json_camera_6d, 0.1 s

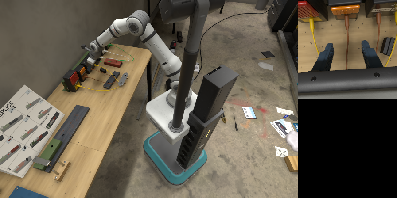R -423 -235 1279, -43 46 78, 28 -75 60, 50. Base. Camera 985, -2 -63 -77
{"arm": {"position": [-0.423, -0.235, 1.279], "rotation": [-0.859, -0.476, -0.189, 0.281, -0.747, 0.602], "gripper": 0.050}, "base": [0.000, 0.000, 0.000]}

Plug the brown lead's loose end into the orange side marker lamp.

{"arm": {"position": [-0.392, -0.252, 1.244], "rotation": [-0.861, -0.473, -0.185, 0.281, -0.747, 0.602], "gripper": 0.050}, "base": [0.000, 0.000, 0.000]}
